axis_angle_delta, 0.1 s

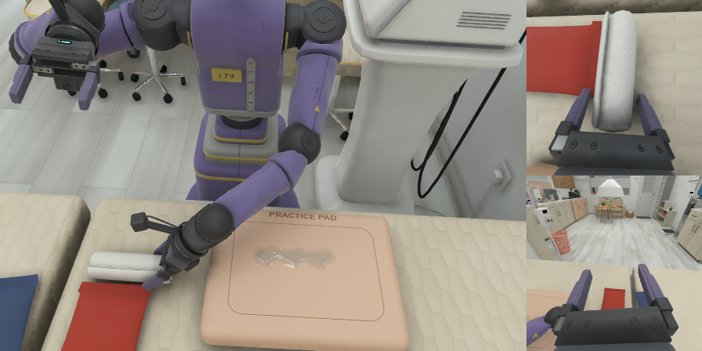R 442 -211 1002, 99 9 -7, 10 -98 14, 68. L 481 -132 627, 13 -66 -74, -98 2 -19, 68. Camera 839 57 1337, -65 1 -76, -4 100 4

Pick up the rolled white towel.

right position: 0.0 0.0 0.0; rotation: -0.64 -0.75 0.13 0.1
left position: 0.0 0.0 0.1; rotation: 0.68 0.35 0.65 0.7; gripper: 2.8
